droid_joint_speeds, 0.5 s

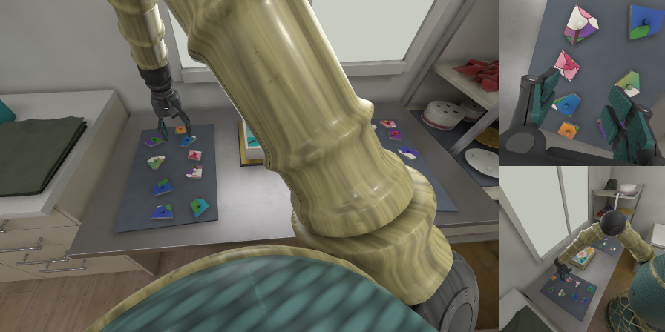R joints 141 -14 -1 101 17 -40 12, 752 -124 925, -1 -1 -100, 30 96 -1, 67. Torso joints 585. Base. Head -32 50. Camera 116 -40 1429, 55 -34 -77, -52 -85 0

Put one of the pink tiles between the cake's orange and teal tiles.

[-0.25, 0.00, 0.28, -0.37, -0.40, -0.06, 0.55, 0.40, 0.001, 0.000, 0.000, 0.000, 0.00, 0.00]
